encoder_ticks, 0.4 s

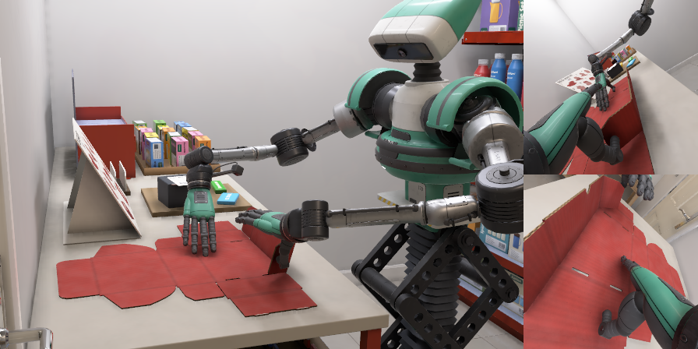R joints 55 37 -52 77 83 -74 -56, 536 -155 877, 1 -9 -100, 15 99 -9, 96, tips 16 16 107, 27 148 91, 8 155 100, -18 147 95, -38 124 84. L joints 57 64 -71 103 135 -40 -76, 449 111 937, 9 -46 -88, -19 86 -47, 96, tips 16 -15 107, 27 -143 97, 4 -153 102, -17 -145 97, -38 -124 85. Torso joints 296. Base. Camera 840 1270 1379, -29 -93 -22, -95 30 1
2673,2469,1459,2925,2996,1209,1407,96,16,16,107,27,148,91,8,155,100,-18,147,95,-38,124,84,2696,2774,1240,3221,3580,1589,1183,96,16,-15,107,27,-143,97,4,-153,102,-17,-145,97,-38,-124,85,296,0,0,2048

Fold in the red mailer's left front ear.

2680,2457,1438,2907,2979,1192,1397,96,15,15,107,27,150,87,19,139,114,-18,147,95,-39,125,83,2745,2617,1238,3092,3552,1453,1165,96,16,-16,107,27,-142,98,4,-153,102,-17,-145,97,-38,-123,85,295,0,0,2048
